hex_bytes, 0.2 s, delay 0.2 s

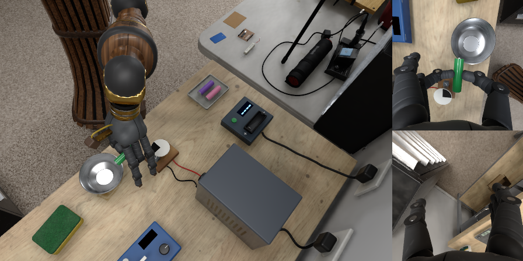R -675 553 235, 0 100 0, 100 0 6, 126, tips 0 -75 145, 23 74 147, 0 74 147, -23 74 147. L -140 613 254, -14 95 -27, -74 8 67, 12, tips 0 16 129, 23 -78 145, 0 -13 131, -23 -77 146. Camera 706, 5 88 47, 100 -6 0

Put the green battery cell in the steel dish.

8018048008008007FE0008008008008008008008008008008008008008E78848A27AD7C77E1FFF800800800800800800800800800800800800
